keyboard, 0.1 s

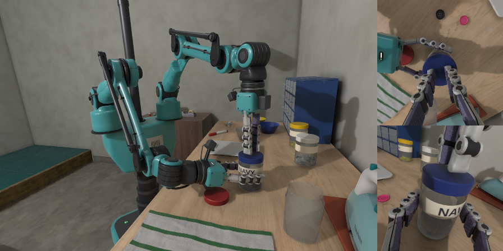R 176 299 548, 94 20 26, 27 0 -96, 68. L 173 214 547, 0 100 1, 74 0 67, 20. Camera 349, -1 25 97, 100 6 0

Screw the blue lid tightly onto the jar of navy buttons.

R> x9
